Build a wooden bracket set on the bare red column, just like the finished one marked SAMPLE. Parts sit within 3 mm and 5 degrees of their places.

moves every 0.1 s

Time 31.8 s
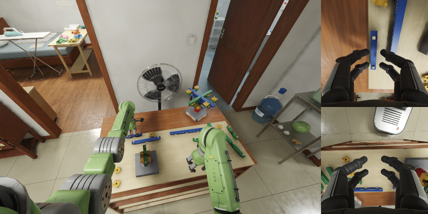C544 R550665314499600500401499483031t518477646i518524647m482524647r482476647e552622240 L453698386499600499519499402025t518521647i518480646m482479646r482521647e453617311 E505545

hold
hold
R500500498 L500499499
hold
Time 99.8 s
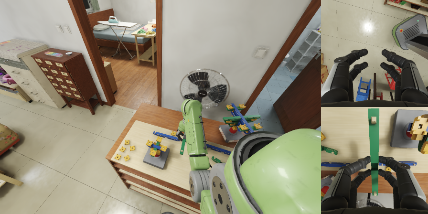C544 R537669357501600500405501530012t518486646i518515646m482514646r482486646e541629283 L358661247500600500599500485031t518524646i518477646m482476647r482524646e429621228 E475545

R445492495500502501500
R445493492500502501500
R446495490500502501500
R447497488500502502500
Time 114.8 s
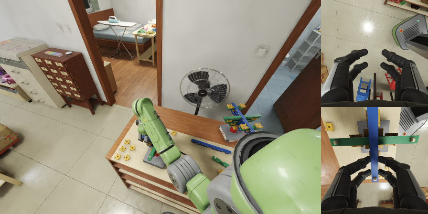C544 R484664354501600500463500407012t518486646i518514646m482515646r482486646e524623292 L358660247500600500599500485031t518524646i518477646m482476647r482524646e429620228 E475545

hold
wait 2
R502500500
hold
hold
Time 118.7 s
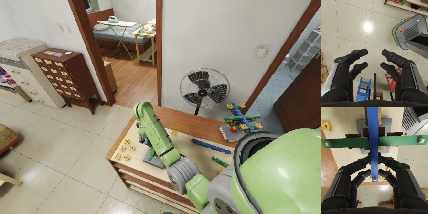C544 R484670354501600501463501407012t518486646i518514646m482515646r482486646e524627291 L358660247500600500599500485031t518524646i518477646m482476647r482524646e429620228 E475545

R502504500500499500500
R502501500
hold
hold
R502501499
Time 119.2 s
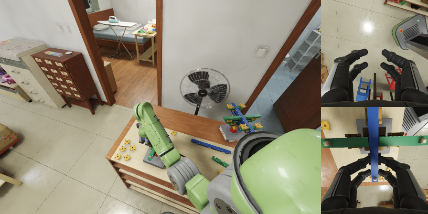C544 R484671355501600501464501407012t518486646i518514646m482515646r482486646e524627291 L358660247500600500599500485031t518524646i518477646m482476647r482524646e429620228 E475545

R503501498t500510496i500485494m500486494r500514494
Rt500503499i500495499m500495499r500505499
Rt500499500i500501500m500501500r500499500
Rt500499500i500501500m500501500r500499500
Rt500498500i500502500m500502500r500498500
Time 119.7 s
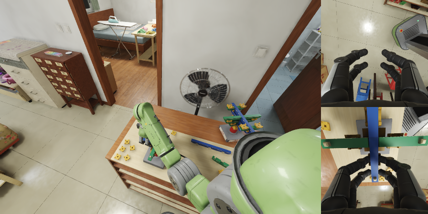C544 R484671354501600501464501407016t518484647i518516646m482516646r482484647e524627291 L358660247500600500599500485031t518524646i518477646m482476647r482524646e429620228 E475545

Rt500498500i500502500m500502500r500498500
Rt500496500i500504500m500504500r500496500
R501499499m500503500
Rr500497500
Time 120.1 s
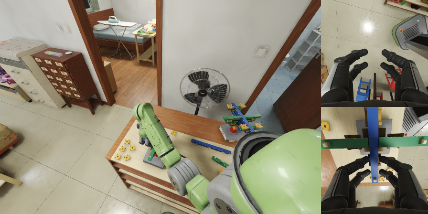C544 R484671354501600501464501407023t518481647i518519646m482519646r482481647e524627291 L358660247500600500599500485031t518524646i518477646m482476647r482524646e429620228 E475545

Rt500499500m500501500r500498500
R501498499t500498500i500503500m500503500r500497500
R501492500t500496500i500504500m500504500r500496500
R502485500
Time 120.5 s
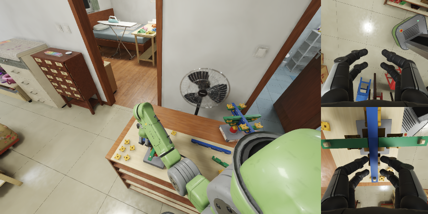C544 R484670354501600501464501407028t518478647i518522646m482522647r482478647e524627291 L358660247500600500599500485031t518524646i518477646m482476647r482524646e429620228 E475545

R503481500
R507481502500499500500
R520483508500496501500
R533487514500493500500t500503500i500497500m500497500r500503500
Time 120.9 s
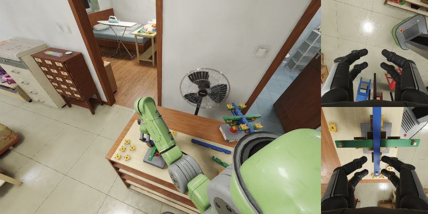C544 R488662356500600501466501406032t518476647i518524647m482524647r482476647e526622292 L358660247500600500599500485031t518524646i518477646m482476647r482524646e430620228 E475545

R543492519500490500500t500503499i500496499m500496499r500505499
R549497522499488500500t500507498i500489497m500489497r500511497
R550504525500487500500t500501500i500499500m500499500r500501500
R547511527500487500500t500505499i500494498m500494498r500506498
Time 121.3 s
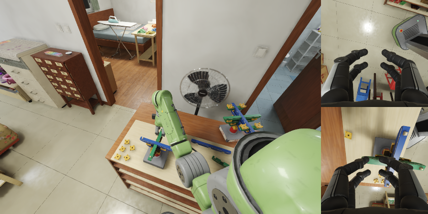C544 R507661365499600501483500401020t518481645i518517645m482517645r482483645e531620295 L358660247500600500599500485031t518524646i518477646m482476647r482524646e429620228 E475545

R541522528500487500500t500498502i500504502m500504502r500496502
R534530530501487499500t500499501r500497501
R527537530501487499500t500497501e506507519
R521541530501487500500e505504521
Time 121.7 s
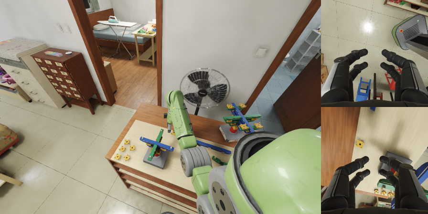C544 R522673378500600499503499400024t518480647i518520647m482520647r482480646e535621303 L358659247500600500599500485031t518524646i518477646m482476647r482524646e429620228 E475545

R516543529501487500500
R512543527502487500500
R509539523502490500500
R507533517502493500500
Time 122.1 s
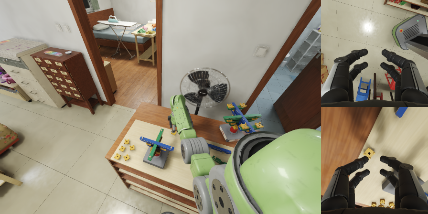C544 R528691389500600498521499402026t518479647i518521647m482521647r482480647e537622314 L358659247500600500599500485031t518524646i518477646m482476647r482524646e429619228 E475545

R504524510502496500500
R501517504
R500508500
R500502499
